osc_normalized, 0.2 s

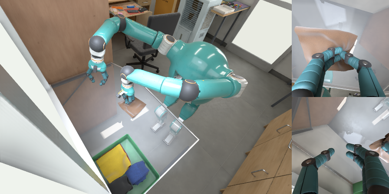R 564 -325 970, 13 -5 -99, -66 74 -13, 29, tips 0 -24 146, 12 22 146, -12 22 147. L 470 -168 865, -1 0 -100, 9 -100 0, 0, tips 0 7 145, 12 -3 145, -12 -4 146. Base. Camera 814 227 1574, -50 -38 -78, -71 69 12

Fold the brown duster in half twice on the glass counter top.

[0.000, 0.000, 0.000, 0.000, 0.000, 0.000, 0.55, 0.000, 0.000, 0.000, 0.000, 0.000, 0.000, 0.000, 0.000, 0.000, -0.001, -0.005, -0.004, 0.000, 0.000, 0.000, 1.00, 0.000, 0.000, 0.000, 0.000, 0.000, 0.000, 0.000, 0.000, 0.000, 0.000, 0.000, 0.000]
